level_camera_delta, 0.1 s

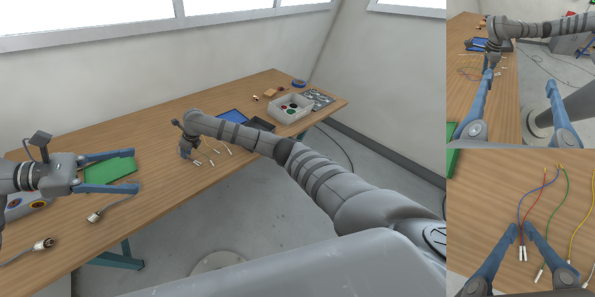R -182 572 469, -33 93 16, 45 0 89, 16. L -257 356 237, 82 43 38, 43 -2 -90, 124. Camera 604, 0 75 66, 100 0 0

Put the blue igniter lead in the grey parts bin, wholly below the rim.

R499515500500500500500 L500500500
